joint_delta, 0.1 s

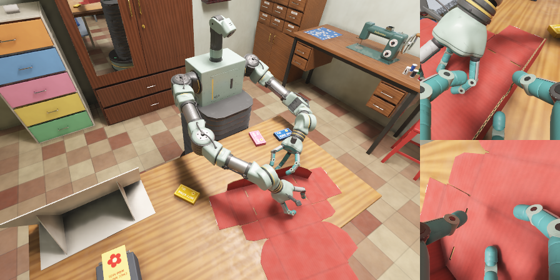R joints 83 18 -87 48 -87 62 -60, 725 -54 28, 32 57 -76, -33 -68 -65, 64, tips 0 -41 146, 43 17 147, -28 18 145. L joints 62 24 -52 92 -120 67 -93, 604 -37 103, 32 -80 -51, -69 -56 45, 69, tips 0 41 146, 36 -21 146, -44 -10 145. Torso joints 223. Base. Camera 942 -610 876, -59 37 -71, 53 85 1

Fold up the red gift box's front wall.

R487492499483505505488519t500500500i493517500m482520502 L490504502522477486521485t500500500i500500500m520482500 B500500500
